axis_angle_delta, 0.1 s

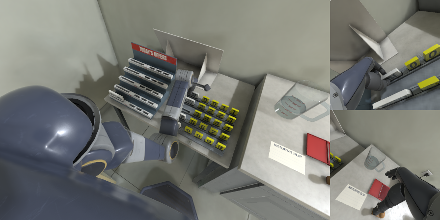R 516 -339 1119, 0 0 -100, 100 0 0, 96, tips 15 -12 123, 21 106 124, 4 106 125, -13 107 122, -28 104 102. L 638 201 851, 3 0 -100, -100 -7 -3, 0, tips 15 -36 125, 16 -58 126, 7 -44 74, -10 -40 66, -22 -39 60. Base. Head 32 56. Camera 95 37 1470, 48 30 -83, 53 -85 0

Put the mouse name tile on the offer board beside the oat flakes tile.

right position: 0.0 0.0 0.0; rotation: -0.70 -0.72 0.01 0.1
left position: 0.0 0.0 0.0; thumb: 0.1 -0.8 -0.3; index: 0.1 0.9 -0.3; middle: 0.0 0.0 -0.2; ring: 0.0 0.0 -0.2; little: 0.1 0.0 -0.2
base: 0.0 0.0 0.0
head: -0.1 0.0
